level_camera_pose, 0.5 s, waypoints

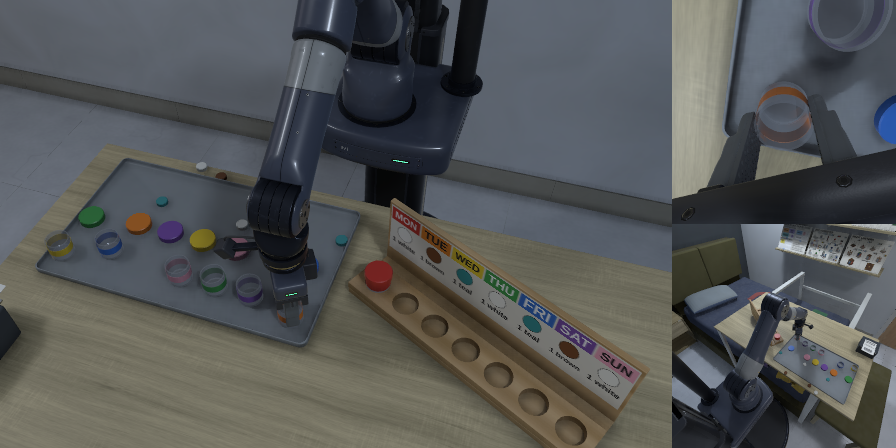R -85 835 590, 0 100 0, -22 0 98, 40. Base. Camera 871, -1 74 68, 100 1 0
R479709397500600500478500598040 B500500500

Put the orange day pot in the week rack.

R480697397500600499478501598036
